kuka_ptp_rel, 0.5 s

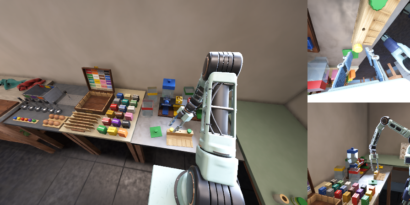R joints 2 52 -6 106 37 49 19, 419 59 111, -27 42 -87, -84 -55 0, 50. Torso joints 437. Base. Camera -2 147 832, 67 10 -74, 15 -99 0

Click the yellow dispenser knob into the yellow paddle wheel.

PTP_REL {A1 0.45, A2 2.69, A3 0.55, A4 -1.25, A5 0.55, A6 -1.34, A7 -0.86}
